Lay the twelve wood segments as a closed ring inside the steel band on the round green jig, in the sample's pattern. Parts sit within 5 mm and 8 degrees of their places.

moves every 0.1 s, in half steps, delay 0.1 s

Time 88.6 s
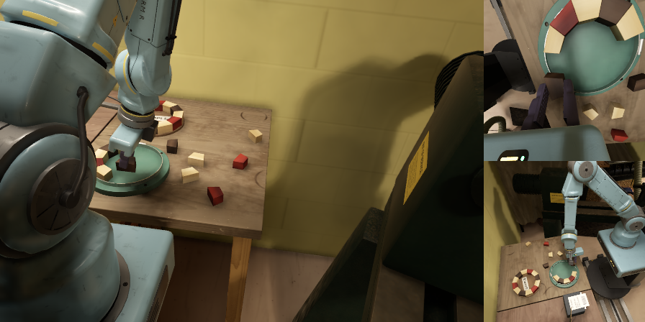C535 R446608404475597503510500599024e476481385

R485514501
R496512499
hold
R500502500
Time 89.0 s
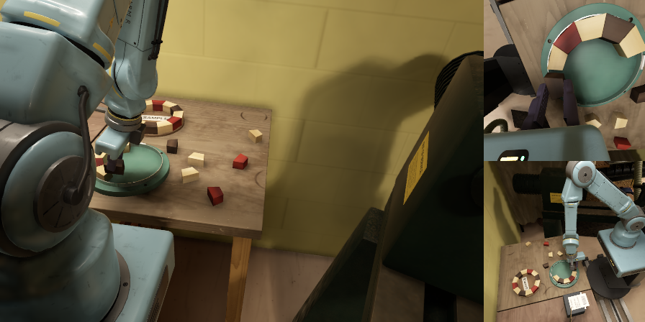C535 R441611404475597503511500599024e473483388

hold
hold
hold
R502508499
R502516499501500502500
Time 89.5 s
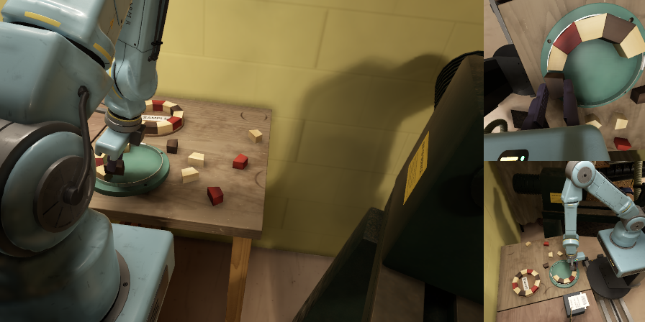C535 R441611404475597503511500599024e473484388

R500522500
R498522501
R495518498
R495514498
